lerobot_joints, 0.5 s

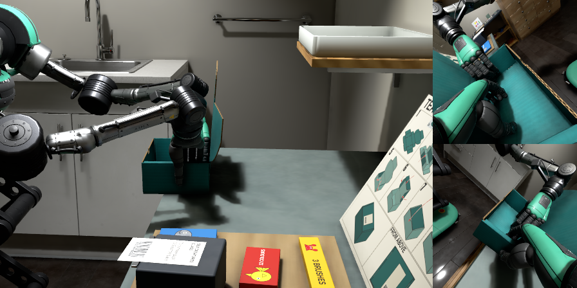R joints 62 31 -44 76 86 -87 -63, 551 -123 837, -2 0 -100, -6 100 0, 13, tips 15 46 122, 21 74 125, 4 74 124, -12 73 121, -27 76 109. L joints 61 17 -43 71 75 -82 -58, 564 25 818, 1 -1 -100, 2 100 -1, 57, tips 15 -11 125, 21 -82 126, 4 -83 126, -13 -84 121, -27 -83 111. Torso joints 205. Base. Camera 620 -1309 1245, 1 97 -26, 100 -1 1
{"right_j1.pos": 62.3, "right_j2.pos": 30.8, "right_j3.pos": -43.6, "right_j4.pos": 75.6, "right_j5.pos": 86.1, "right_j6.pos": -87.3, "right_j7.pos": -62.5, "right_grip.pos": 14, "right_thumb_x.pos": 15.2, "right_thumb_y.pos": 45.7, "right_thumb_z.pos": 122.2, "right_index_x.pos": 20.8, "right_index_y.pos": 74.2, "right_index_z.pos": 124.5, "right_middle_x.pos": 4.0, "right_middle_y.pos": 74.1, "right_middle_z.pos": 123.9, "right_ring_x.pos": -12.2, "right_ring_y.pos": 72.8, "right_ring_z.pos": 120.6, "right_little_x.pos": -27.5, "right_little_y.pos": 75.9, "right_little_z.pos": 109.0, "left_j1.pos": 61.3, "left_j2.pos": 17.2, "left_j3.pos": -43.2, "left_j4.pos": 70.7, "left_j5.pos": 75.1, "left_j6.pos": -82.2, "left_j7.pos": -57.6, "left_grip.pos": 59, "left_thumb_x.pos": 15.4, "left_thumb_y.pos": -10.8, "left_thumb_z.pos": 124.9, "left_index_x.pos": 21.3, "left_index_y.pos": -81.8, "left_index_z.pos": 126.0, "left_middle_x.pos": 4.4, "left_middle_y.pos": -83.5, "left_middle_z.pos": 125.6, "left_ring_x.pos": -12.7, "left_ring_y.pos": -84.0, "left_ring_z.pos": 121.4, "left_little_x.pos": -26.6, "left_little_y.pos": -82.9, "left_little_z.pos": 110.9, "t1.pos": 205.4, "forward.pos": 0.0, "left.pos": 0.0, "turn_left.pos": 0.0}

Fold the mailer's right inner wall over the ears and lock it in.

{"right_j1.pos": 63.1, "right_j2.pos": 30.4, "right_j3.pos": -43.4, "right_j4.pos": 75.5, "right_j5.pos": 86.5, "right_j6.pos": -87.7, "right_j7.pos": -62.3, "right_grip.pos": 0, "right_thumb_x.pos": 19.2, "right_thumb_y.pos": 74.6, "right_thumb_z.pos": 107.2, "right_index_x.pos": 20.5, "right_index_y.pos": 58.2, "right_index_z.pos": 121.2, "right_middle_x.pos": 4.0, "right_middle_y.pos": 68.1, "right_middle_z.pos": 122.7, "right_ring_x.pos": -12.2, "right_ring_y.pos": 67.9, "right_ring_z.pos": 120.6, "right_little_x.pos": -27.4, "right_little_y.pos": 73.0, "right_little_z.pos": 109.0, "left_j1.pos": 60.7, "left_j2.pos": 16.8, "left_j3.pos": -44.2, "left_j4.pos": 69.3, "left_j5.pos": 74.0, "left_j6.pos": -81.5, "left_j7.pos": -58.1, "left_grip.pos": 62, "left_thumb_x.pos": 17.0, "left_thumb_y.pos": -13.3, "left_thumb_z.pos": 125.0, "left_index_x.pos": 20.1, "left_index_y.pos": -88.8, "left_index_z.pos": 124.9, "left_middle_x.pos": 4.1, "left_middle_y.pos": -85.0, "left_middle_z.pos": 126.0, "left_ring_x.pos": -12.7, "left_ring_y.pos": -84.5, "left_ring_z.pos": 121.6, "left_little_x.pos": -28.0, "left_little_y.pos": -86.8, "left_little_z.pos": 109.5, "t1.pos": 205.0, "forward.pos": 0.0, "left.pos": -0.1, "turn_left.pos": 0.0}
